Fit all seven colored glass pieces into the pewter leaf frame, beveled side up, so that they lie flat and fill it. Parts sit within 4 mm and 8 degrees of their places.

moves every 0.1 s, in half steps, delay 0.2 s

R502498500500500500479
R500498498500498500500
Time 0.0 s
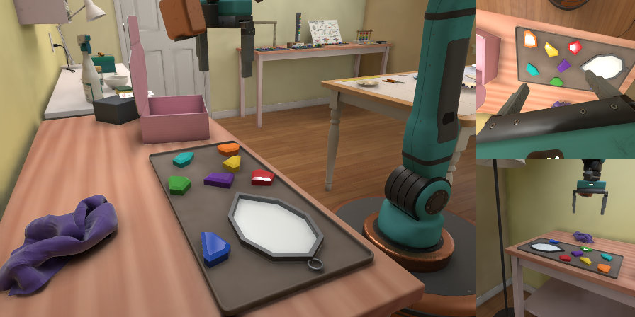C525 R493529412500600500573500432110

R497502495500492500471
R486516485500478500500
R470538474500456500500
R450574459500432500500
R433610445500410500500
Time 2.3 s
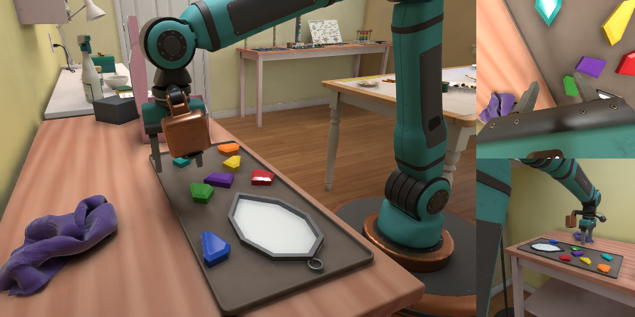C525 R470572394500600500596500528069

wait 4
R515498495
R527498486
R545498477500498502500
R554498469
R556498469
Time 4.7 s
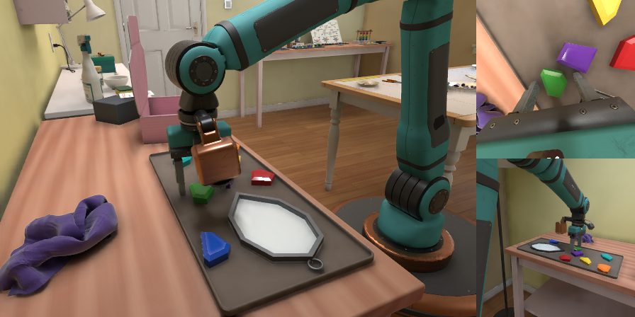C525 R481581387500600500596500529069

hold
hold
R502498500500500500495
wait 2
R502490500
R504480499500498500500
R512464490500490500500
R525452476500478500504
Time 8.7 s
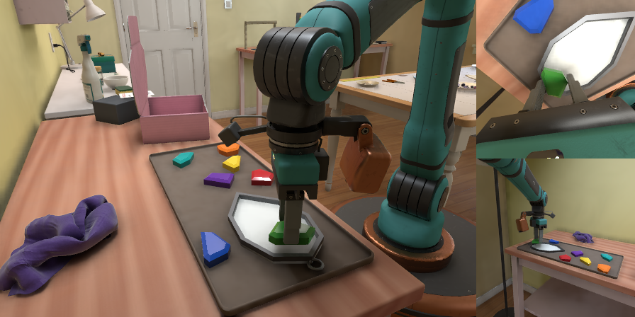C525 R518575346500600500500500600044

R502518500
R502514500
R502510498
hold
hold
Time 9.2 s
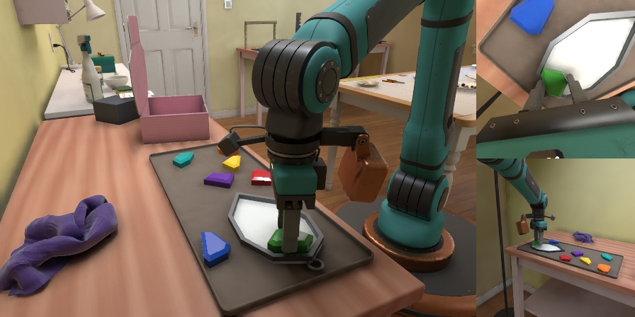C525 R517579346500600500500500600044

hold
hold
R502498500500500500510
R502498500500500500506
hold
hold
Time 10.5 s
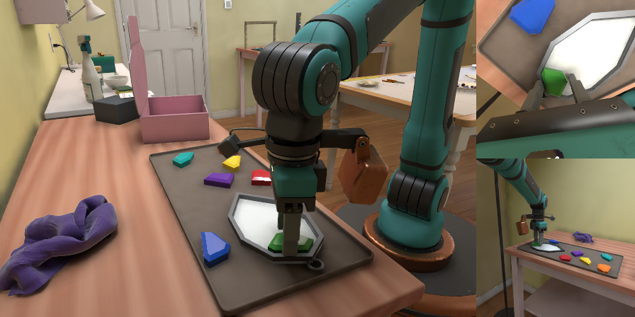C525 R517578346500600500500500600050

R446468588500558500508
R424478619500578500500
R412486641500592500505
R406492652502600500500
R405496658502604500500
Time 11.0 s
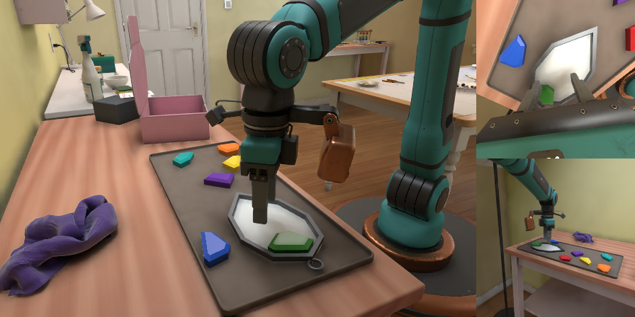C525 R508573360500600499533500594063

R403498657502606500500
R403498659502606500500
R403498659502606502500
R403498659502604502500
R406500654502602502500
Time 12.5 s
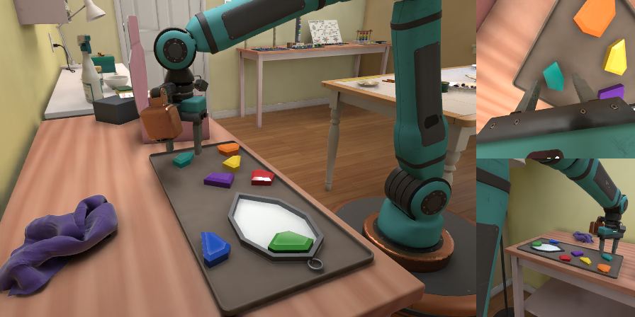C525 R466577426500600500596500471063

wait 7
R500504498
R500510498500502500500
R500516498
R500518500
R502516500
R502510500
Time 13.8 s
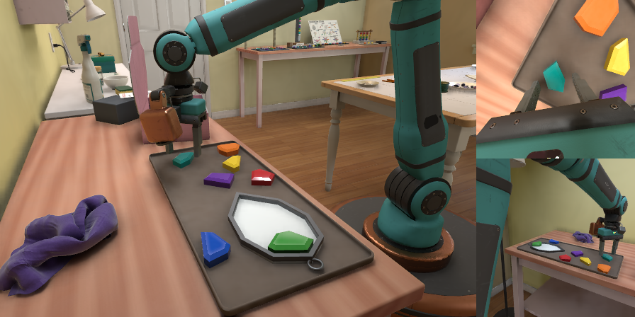C525 R466578426500600500595500470063

R502504500
hold
R502498500500500500472
hold
hold
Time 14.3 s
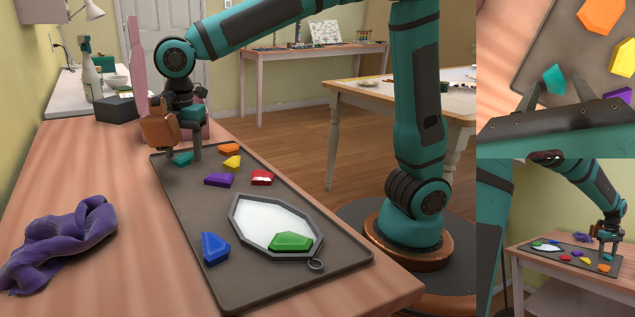C525 R466581426500600500595500470063

hold
hold
R502498500500500500496
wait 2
R502490500
R504480499
R508464489500508502500
R517450475500520502504
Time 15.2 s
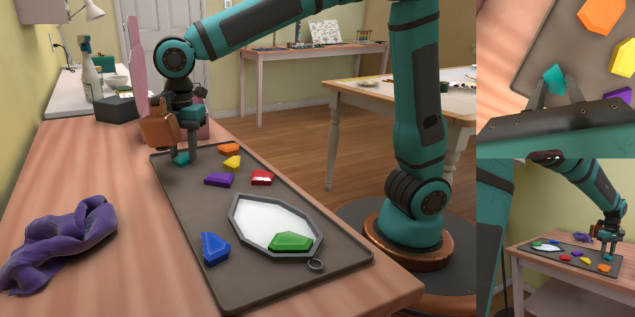C525 R466580426500600500595500470038

R532450447500546500500
R547456417500570500500
R562468391500592500500
R573480373500608500500
R579490362500616500500
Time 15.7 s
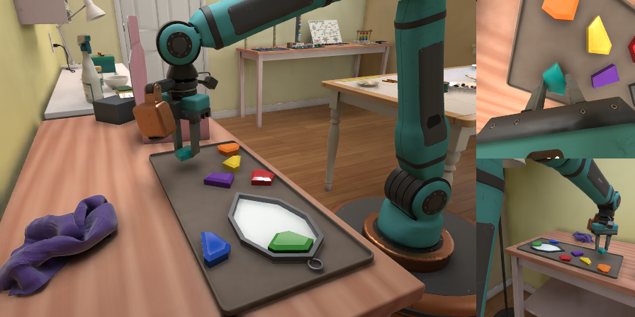C525 R471573417500600500585500447038

R582494356498622500500
R584496357498624502500
R584496357498624502500
R582496356500624500500
R582498356500624500500
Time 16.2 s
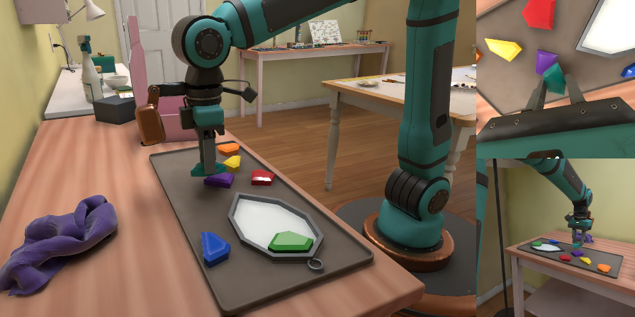C525 R486571390500600500521500402038

R580500358500620500500
R577502365498614500500
R567508384498600500500
R555514408498580500500
R537514438498556500500
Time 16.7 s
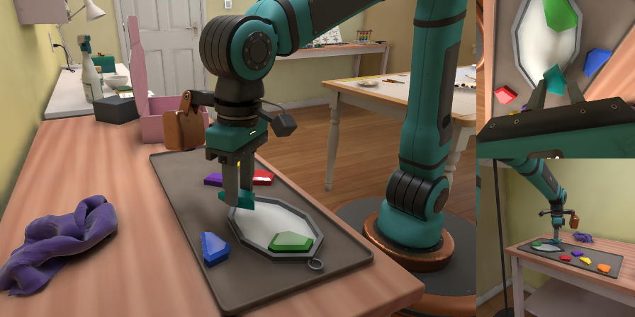C525 R501572362500600501443500418038

R523512463498534500500
hold
hold
R502500498
hold
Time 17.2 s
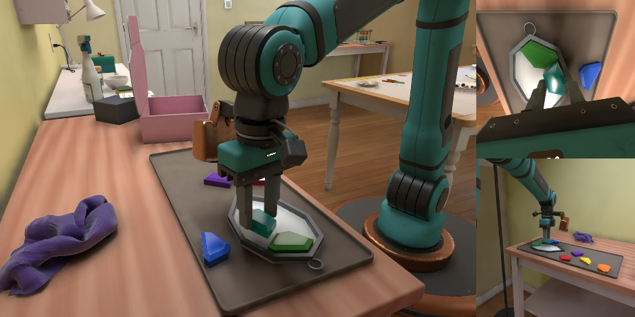C525 R507574352500600500420500440038

hold
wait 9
R500502502
R500508502500502500500
R500516502
R500520502
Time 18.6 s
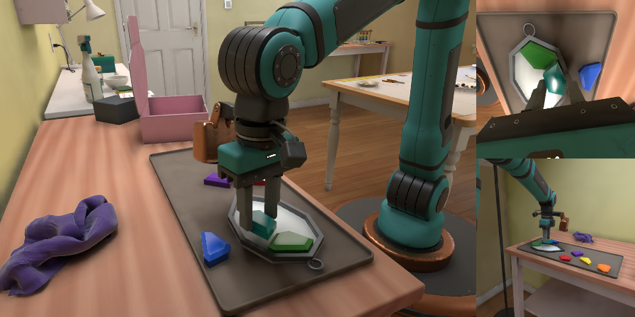C525 R507575352500600500420500440038

R500518500
R500514498
R503510496
R503506496
hold
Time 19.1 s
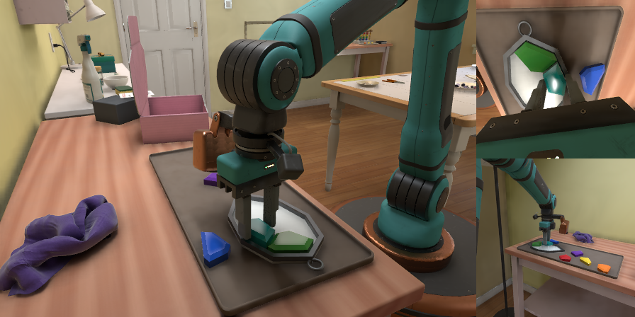C525 R507579351500600500419500441038

R500498498
hold
hold
R502498500500500500510
R502498500500500500506
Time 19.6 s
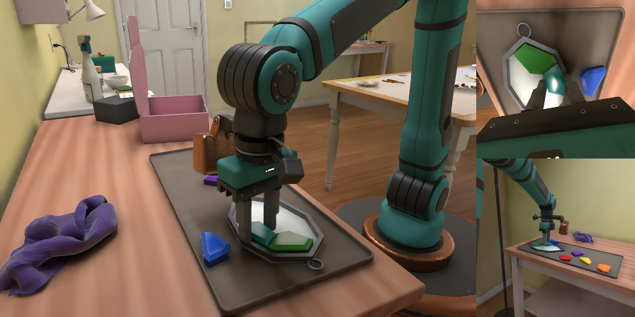C525 R507580351500600500420500441038

hold
hold
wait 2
R500490500
R500484502
R496472513500506500500
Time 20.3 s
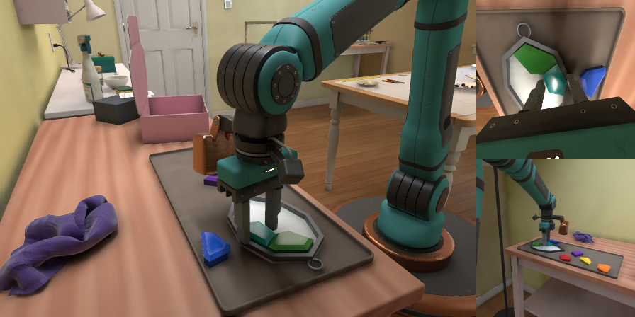C525 R507580351500600500420500441044

R491466529500514500505
R479464561500530500500
R465468595500548500520
R453478630500564500500
R445486651500574500515
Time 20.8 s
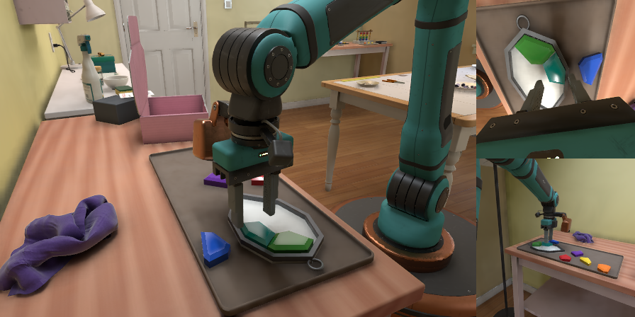C525 R505575356500600500414500448060

R441494658502578500500
R442502654502578500500
R450512635502568500500
R460518611502556502500
R474518577502538502500
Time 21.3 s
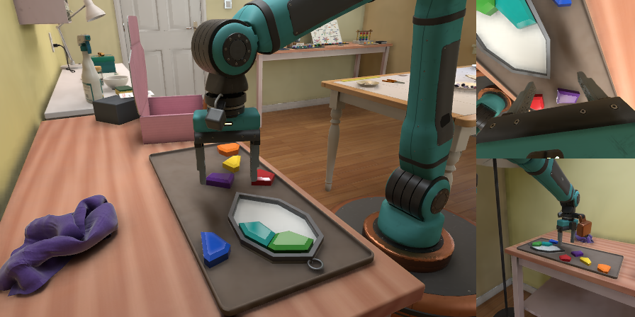C525 R493573385501600499400501496083

R484516546502524502500
hold
R498504510
hold
hold
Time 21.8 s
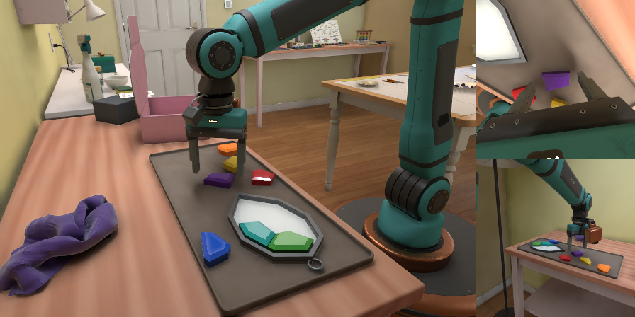C525 R489576397500600500402500518083

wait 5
R502504500
R500512500
R500518500
R500520500
R502516500500500500500
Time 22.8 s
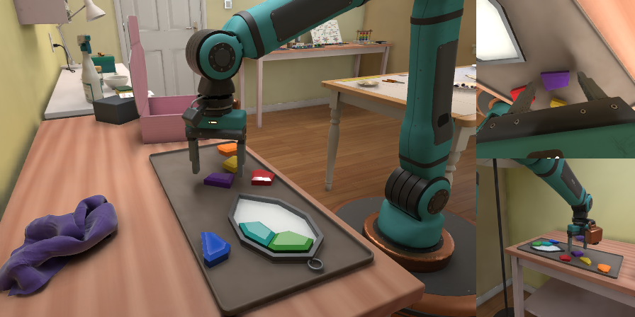C525 R489577397500600500402500518083

R502510500
hold
hold
R502498500500500500472
hold
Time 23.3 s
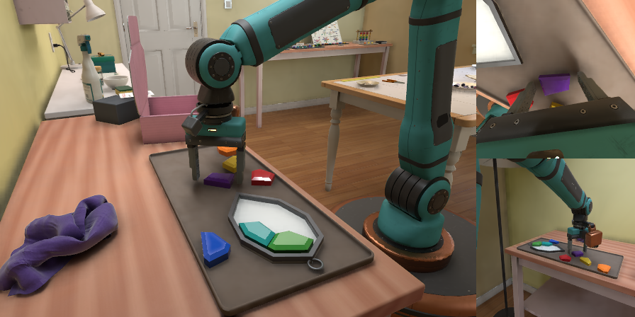C525 R488581397500600500402500518083

hold
R502498500500500500496
hold
R502498500500500500496
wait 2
R502490500
R502480498500498500500
R505464497500490500500
R507452495500478500504
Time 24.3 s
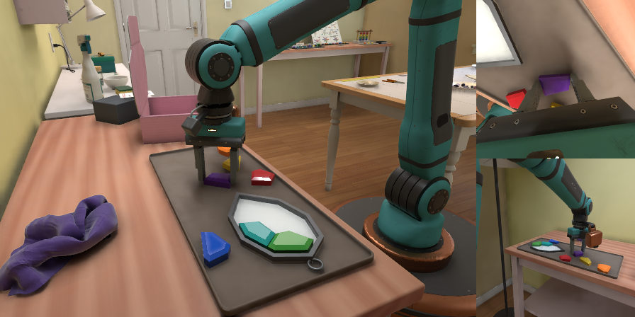C525 R488581397500600500402500518057

R512450488500452500500
R517456483500424500500
R523470476500398500500
R528480470500382500500
R530490469500372500500
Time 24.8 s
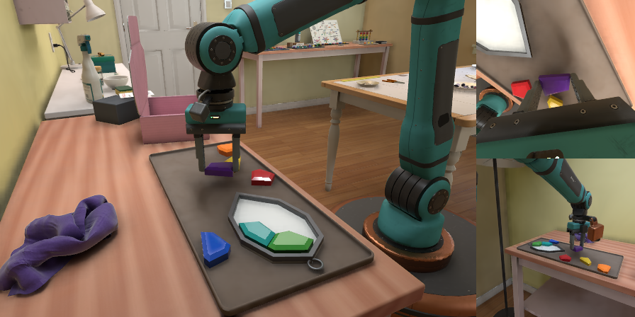C525 R490573396500600500400500497057

R530494467498368502500
R528496468498366500500
R530496467498364500500
R530496469500364500500
R530496469500364500500
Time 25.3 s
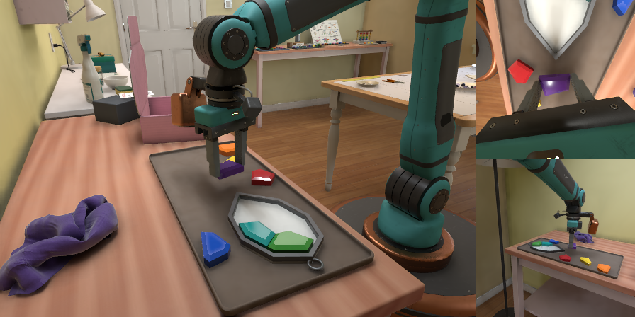C525 R495571390500600500437500423057

R530496469498364500500
R530498469498364500500
R528498468498366500500
R528498466500366500500
R528500468500368500500
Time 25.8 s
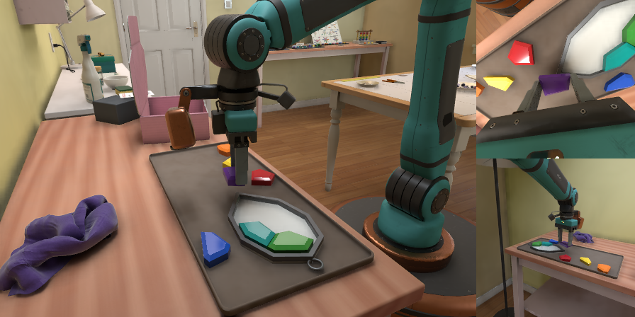C525 R500571384500600500524500403057

R528504470500374500500
R525510474498392500500
R520514479498412500500
R513514486498440500500
R507512493500464500500
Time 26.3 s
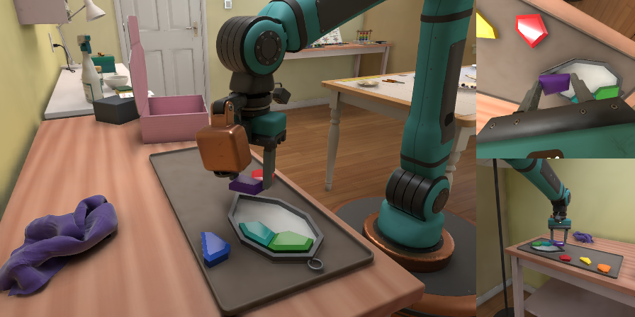C525 R505572377500600500590500457057

R505506497
hold
R504500501500498500500
R502498500
hold
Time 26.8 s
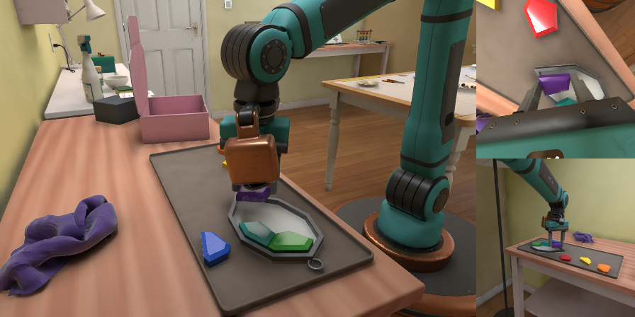C525 R507575376500600500598500483057

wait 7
R502504500500498500500
R502510500
R502516500
R502518500
R502516500
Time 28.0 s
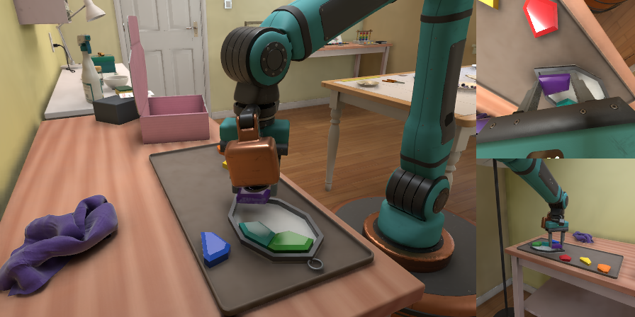C525 R507576375500600500599500484057

R500514502
hold
R499504504
hold
hold
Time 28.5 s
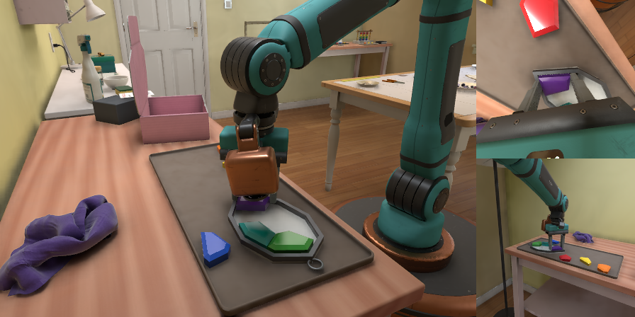C525 R506579376500600500599500484057

hold
R502498500500500500510
R502498500500500500506
hold
hold
hold
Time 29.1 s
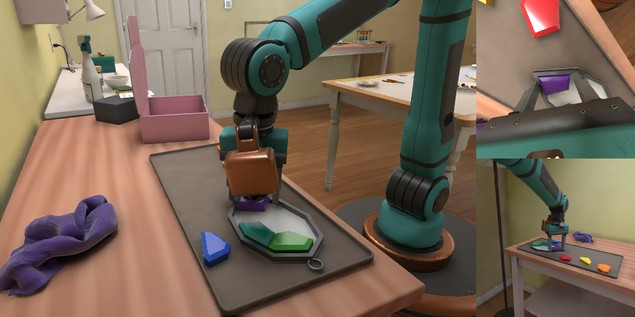C525 R506580376500600500599500484066

hold
R502492502
R501484504500498500500
R500474514500494500500
R496464532500486500503
R488464567500472500500
R481468604500458500509
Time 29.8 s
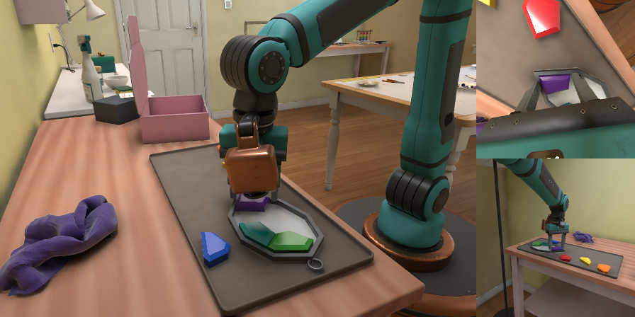C525 R506578376500600500599500485063

R475478640500444500500
R473486662500434502507
R471492676500428502500
R470496682500426500500
R470500680502426500500
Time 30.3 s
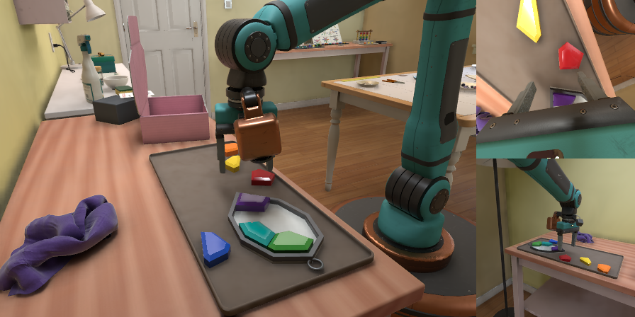C525 R502573396500600500599500513082

R472506672502430500500
R475514650502440500500
R481518620502450500500
R487518583502466500500
R493516550504480501500
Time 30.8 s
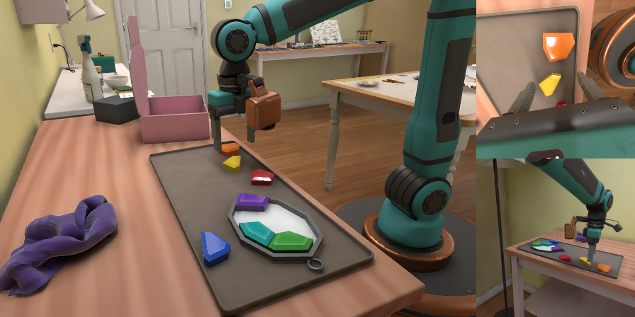C525 R496573430500600499581501558082

R499510526
R500504510502496500500
R501500504
hold
hold
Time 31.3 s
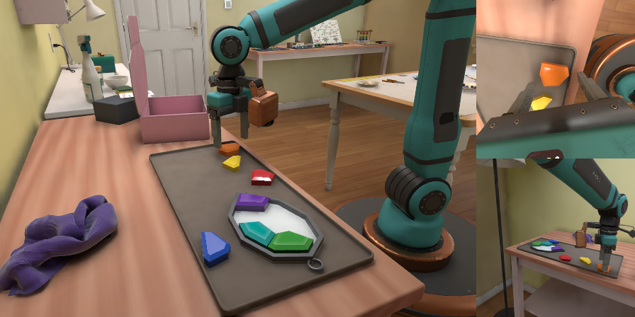C525 R494576441500600500571500570082

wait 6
R504496499
hold
hold
hold
R502498500
hold
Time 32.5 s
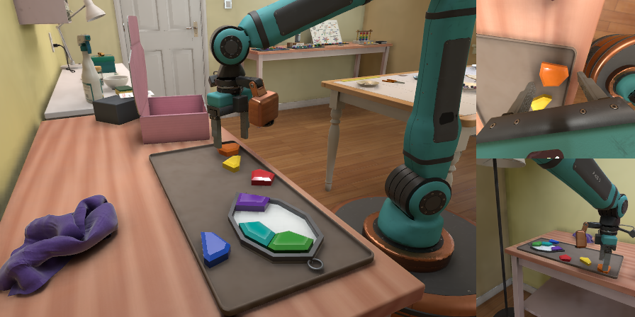C525 R494577441500600500571500570082

hold
R502504500
R500510500
R500516500
R500520500
R500516500
R502512500
hold
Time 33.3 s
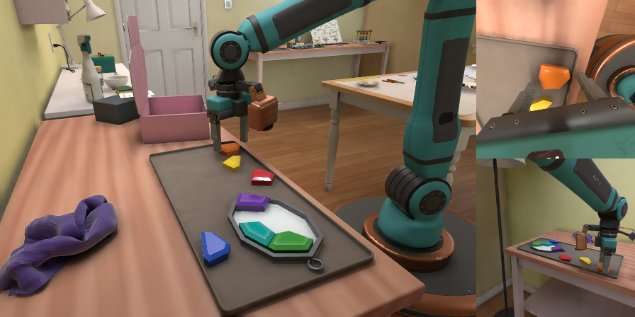C525 R494579441500600500571500570082

hold
hold
R502498500500500500472
hold
hold
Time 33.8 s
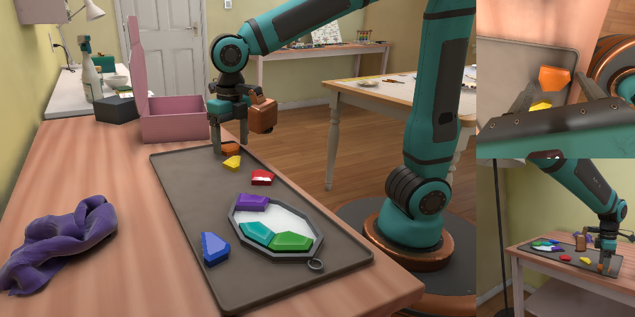C525 R494581441500600500571500570081

hold
hold
R502498500500500502496
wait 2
R502496500500500500500
hold
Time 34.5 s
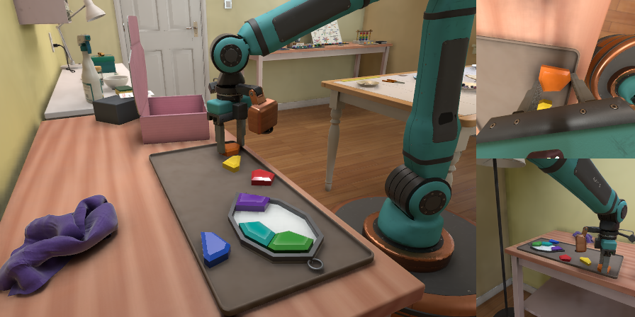C525 R494581441500600500571500570057

hold
R502490498
R503480496
R504464487500502500500
R507452471500506500504
R512450435500510500500
R518456400500516500500
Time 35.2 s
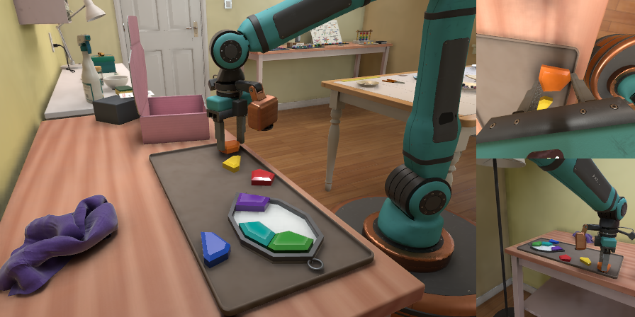C525 R494578440500600500572500570057

R522470364500522500500
R526482340500526500500
R528490328498528500500
R529496322498528500500
R528496320498530502500
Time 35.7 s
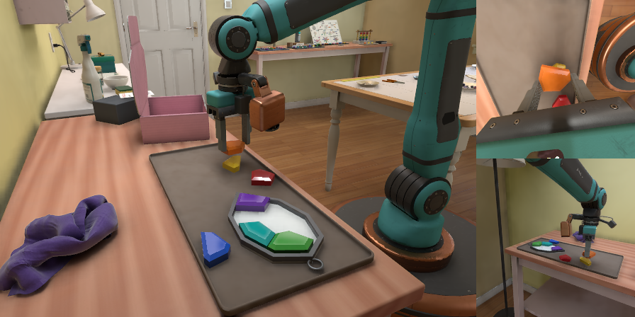C525 R497571418500600501580499560057

R528498318498530502500
R529500322498528500500
R528504332498528500500
R525510356498524500500
R521516384498520500500
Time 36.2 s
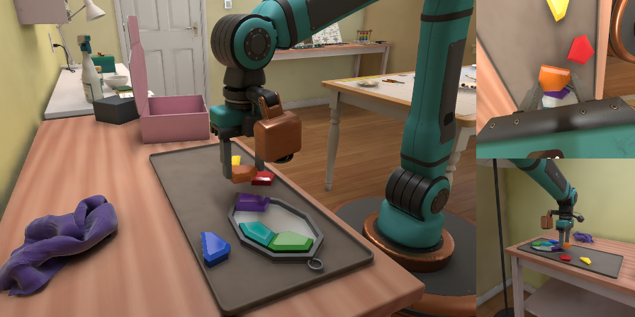C525 R502571383500600501590500543057

R514516419
R509514451498508500500
hold
hold
hold
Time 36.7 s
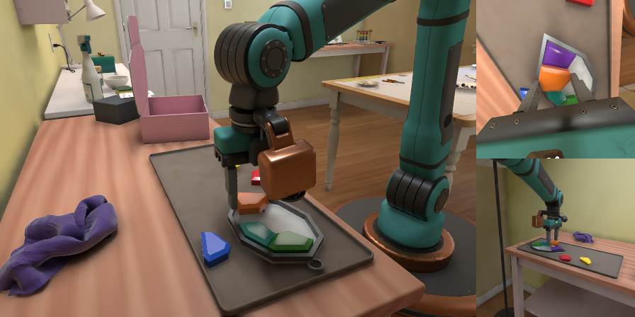C525 R505574364500600500595500533057

hold
hold
hold
hold
R502498500
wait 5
R500504500
R500510500500498500500
R500516500
R500520500
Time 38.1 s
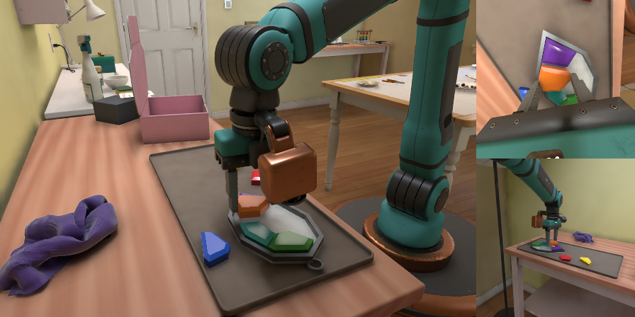C525 R505575363500600500595500532057

R502518502
R502514502
R502508502
R500504500
hold
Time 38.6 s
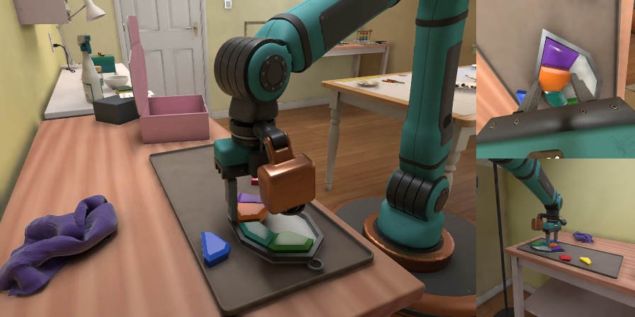C525 R505579363500600500594500533057

hold
hold
hold
R502498502500500502510
R502498502500500502506
hold
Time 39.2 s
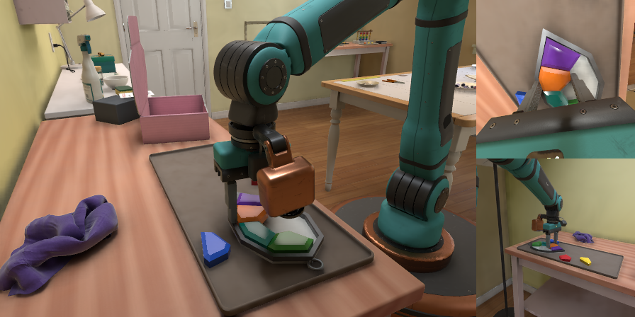C525 R505580363500600500594500533057

R502498500500500500500
hold
hold
R502492500
R500484498
R494472489500494500500
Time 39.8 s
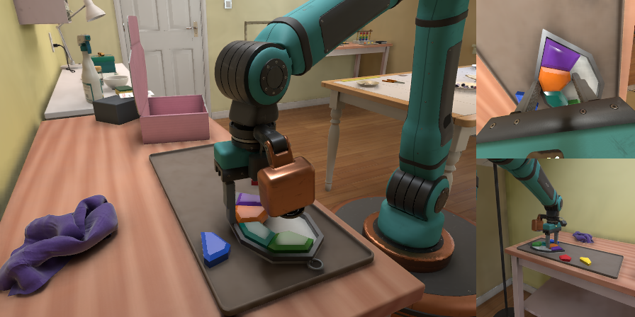C525 R505580363500600500594500533063

R484464475500486500500
R466466449500470500500
R449476424500456500497
R439492410500448500500
R439508410500448500497
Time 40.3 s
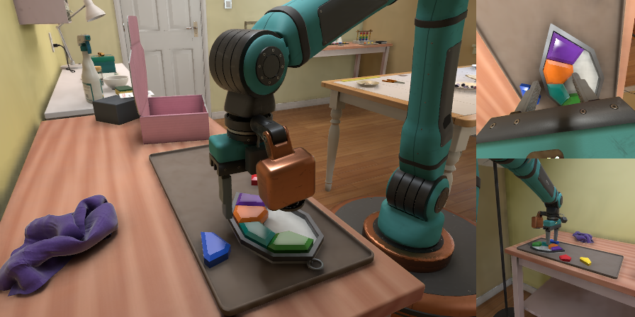C525 R503575360500600500592500539063

R452514428500458500500
R470514452500472500500
R486508475
hold
hold
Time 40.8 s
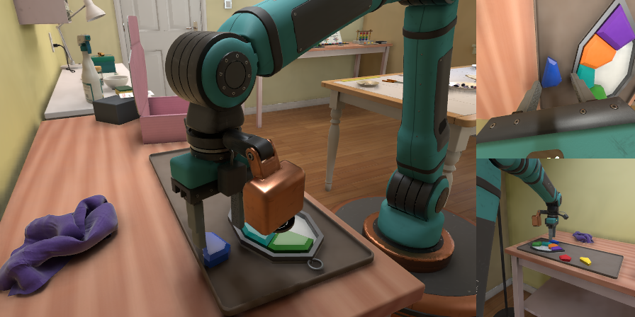C525 R492576344500600500576499565059

R500498500
hold
hold
hold
hold
R502498502
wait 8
R498504502
R496510501
R496516501
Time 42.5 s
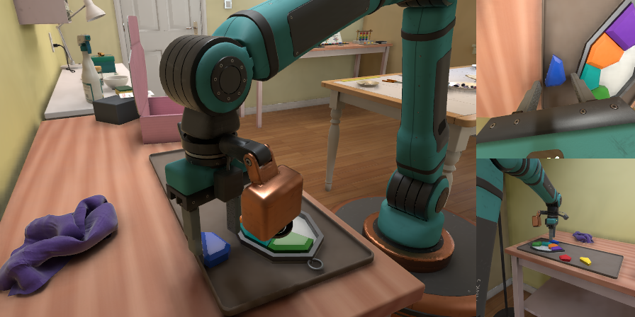C525 R491577343500600500574500567059

R500520500
R502516500
R502510500
R502504500
hold
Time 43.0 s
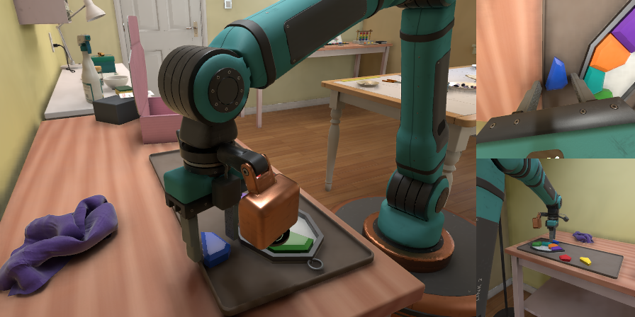C525 R490580343500600500574499567059

R502498500500500502483
hold
hold
R502498502500500500496
hold
